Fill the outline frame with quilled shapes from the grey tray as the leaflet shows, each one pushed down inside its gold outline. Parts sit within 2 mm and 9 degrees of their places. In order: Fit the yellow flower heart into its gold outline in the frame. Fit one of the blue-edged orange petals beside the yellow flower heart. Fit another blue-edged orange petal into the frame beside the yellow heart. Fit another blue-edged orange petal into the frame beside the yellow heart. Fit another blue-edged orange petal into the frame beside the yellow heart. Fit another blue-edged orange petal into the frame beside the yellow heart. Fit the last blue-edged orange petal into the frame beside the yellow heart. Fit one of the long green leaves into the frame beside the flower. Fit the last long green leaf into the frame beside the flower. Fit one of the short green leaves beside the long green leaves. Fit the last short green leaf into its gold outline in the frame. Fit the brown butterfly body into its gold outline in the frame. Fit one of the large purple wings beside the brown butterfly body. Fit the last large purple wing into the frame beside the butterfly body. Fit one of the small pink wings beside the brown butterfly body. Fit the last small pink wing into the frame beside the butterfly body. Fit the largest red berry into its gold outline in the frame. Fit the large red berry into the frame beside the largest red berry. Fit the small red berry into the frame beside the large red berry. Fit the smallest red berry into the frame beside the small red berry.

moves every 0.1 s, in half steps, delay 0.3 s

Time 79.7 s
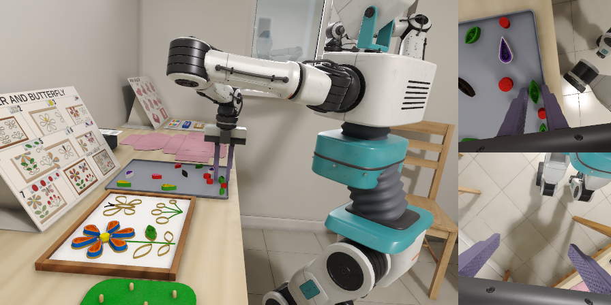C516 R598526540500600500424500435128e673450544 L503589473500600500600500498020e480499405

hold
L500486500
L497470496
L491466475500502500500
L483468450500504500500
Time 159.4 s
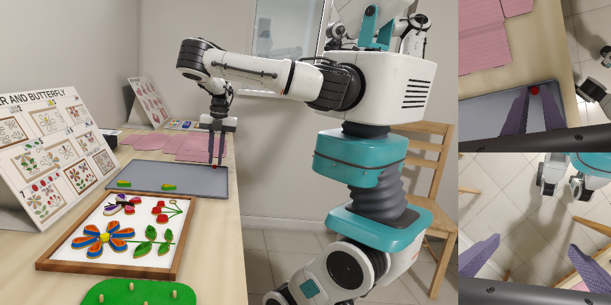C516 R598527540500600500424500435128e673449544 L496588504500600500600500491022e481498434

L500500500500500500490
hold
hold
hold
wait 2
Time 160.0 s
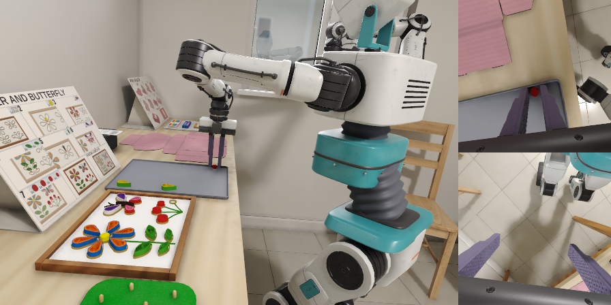C516 R598526540500600500424500435128e673449544 L496589504500600500600500491022e481498434

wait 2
L500486500
L497472496
L493464477
L486464453
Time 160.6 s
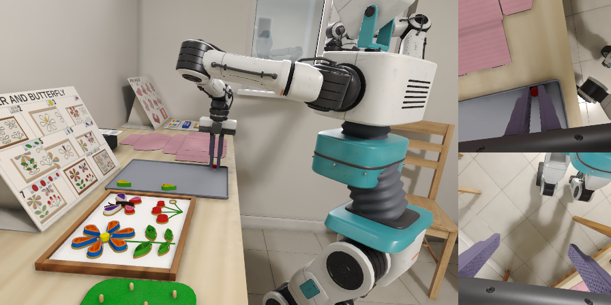C516 R598526540500600500424500435128e673449544 L496588504500600500600500491014e481497434

L476468422500498498500
L469474401500496498500
L466482392
L466488392498498500500
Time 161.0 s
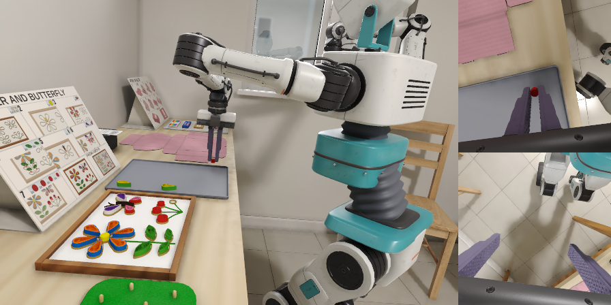C516 R598526540500600500424500435128e673449544 L492580494500600501600500492014e479495421

L468494391498496500500
L467498389498496500500
L465502388
L465504390498498500500
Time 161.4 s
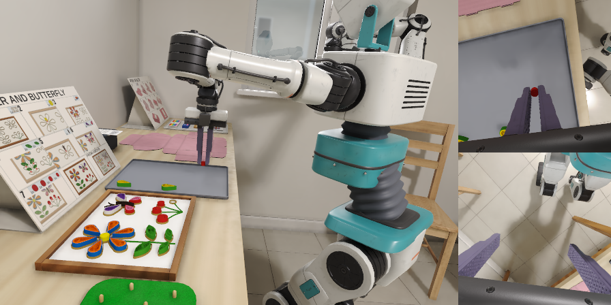C516 R598526540500600500424500435128e673449544 L485577470500600501600500494014e483498395

L466508392498496500500
L466512394498496500495
L471518403e558534438
L475520419498498500500e549534455
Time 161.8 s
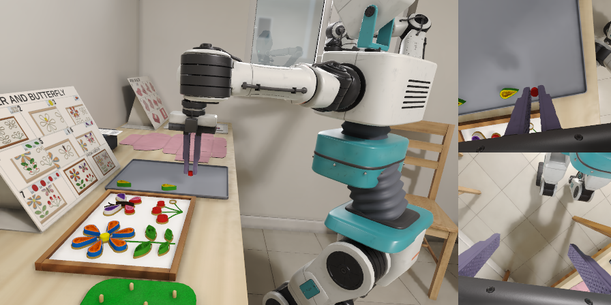C516 R598526540500600500424500435128e673449544 L477578445500600501600500496014e495506371

L483518444498498500500
L488518467498498500500
L494510485
hold
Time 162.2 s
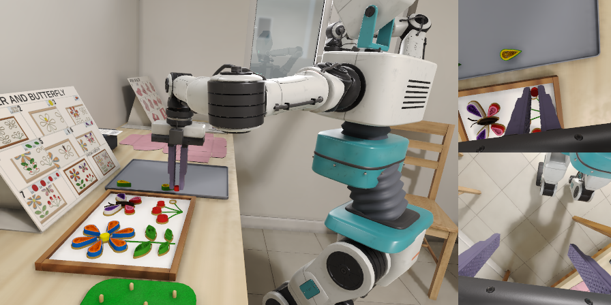C516 R598526540500600500424500435128e673450544 L472582427500600501600500498013e506513360

L500500500
hold
L500502500
L500508500
L500514498
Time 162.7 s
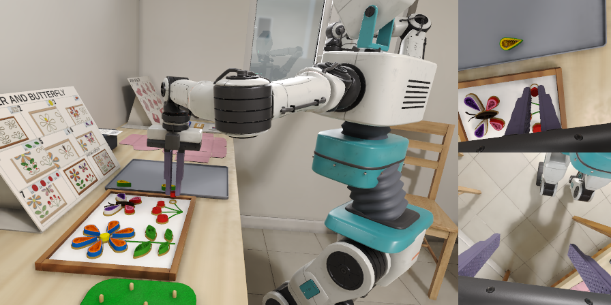C516 R598526540500600500424500435128e673449544 L471583425500600500600500499013e507513359

L500516500
L500516500
L500514500
L500512500
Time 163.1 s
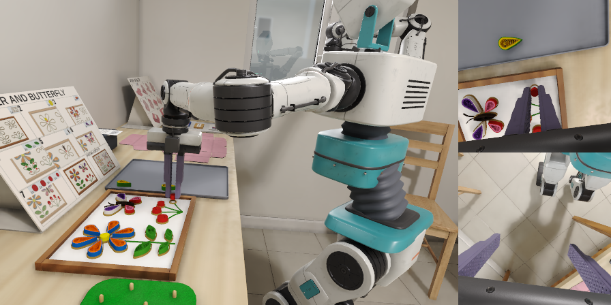C516 R598526540500600500424500435128e673449544 L471586425500600500600500499013e507513359

hold
L500504500
hold
hold
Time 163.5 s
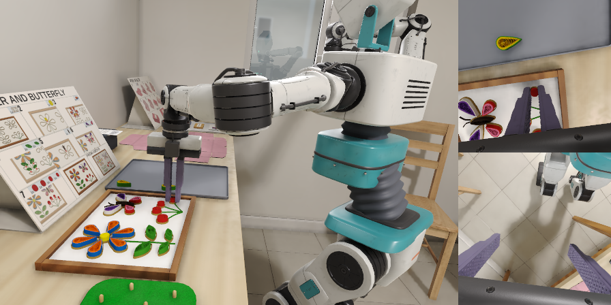C516 R598526540500600500424500435128e673449544 L471588425500600500600500499013e506513359

L500504500500500500510
L500504500500500500508
hold
hold
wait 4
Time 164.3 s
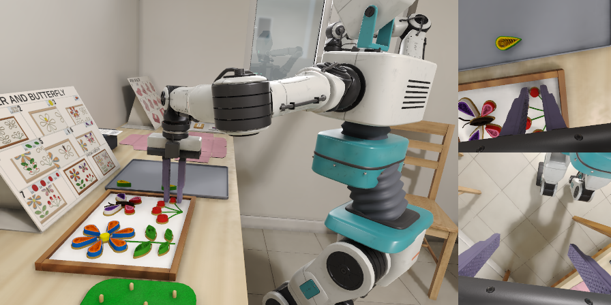C516 R598526540500600500424500435128e673449544 L471588425500600500600500499021e506513359

L500484500
L500466500
L500450500
L502440500500500500540
L506434499500500500540e500508502
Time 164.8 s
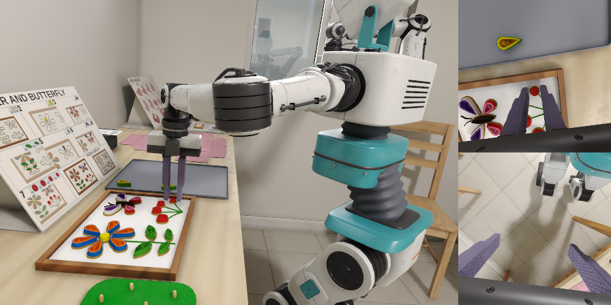C516 R598526540500600500424500435128e673449544 L471584425500600500600500499021e507513359

L512428500500500498540
L522414499500500498540
L532400498498500500540
L532404498498500500540
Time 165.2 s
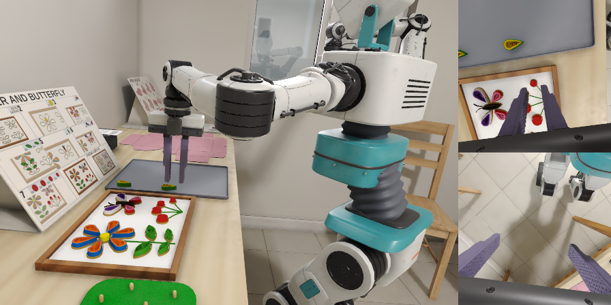C516 R598526540500600500424500435128e673449544 L472570425500600501600500499047e507514359

L530420498500500498540
L524444497500500498528
L516464500e494480501
L508482501
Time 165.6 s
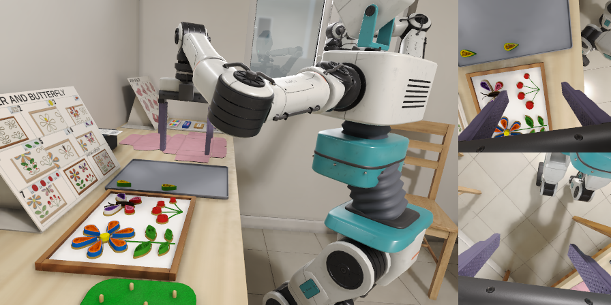C516 R598526540500600500424500435128e673449544 L479549425500600501600500499118e505512361

hold
hold
hold
hold
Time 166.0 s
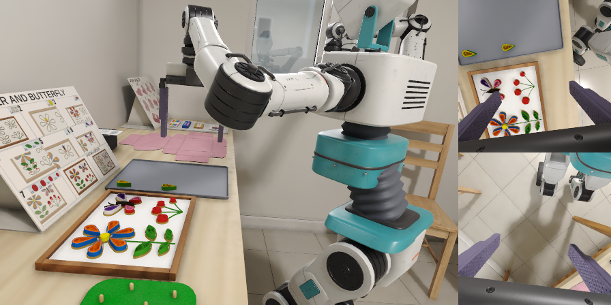C516 R598526540500600500424500435128e673450544 L482544425500600500600500499128e504510361

hold
hold
hold
hold
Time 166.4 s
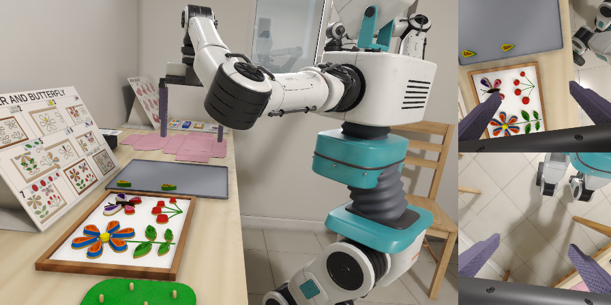C516 R598526540500600500424500435128e673450544 L481544425500600500600500499128e504510361

hold
hold
hold
hold
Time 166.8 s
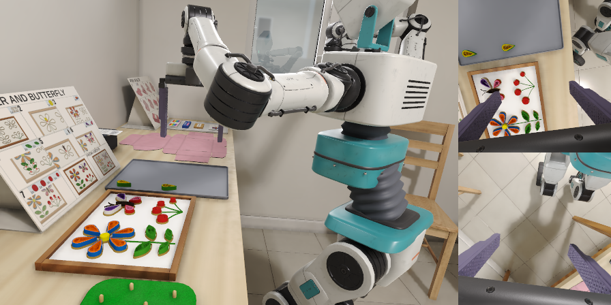C516 R598526540500600500424500435128e673450544 L481544425500600500600500499128e504510361

done
